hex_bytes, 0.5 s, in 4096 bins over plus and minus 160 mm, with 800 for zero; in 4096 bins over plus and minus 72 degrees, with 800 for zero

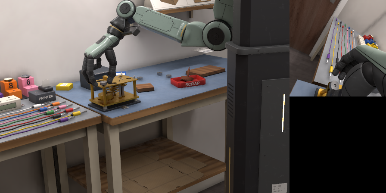R -171 394 1534, 0 100 0, -92 0 -39, 35, tips 20 27 148, 31 82 150, 9 82 150, -14 50 74. Base. Camera 510, -1 29 96, 100 4 0

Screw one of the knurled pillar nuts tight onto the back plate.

8C69257FF800800800B8C7FC8358058008008007F380580080D7EA82A800800800
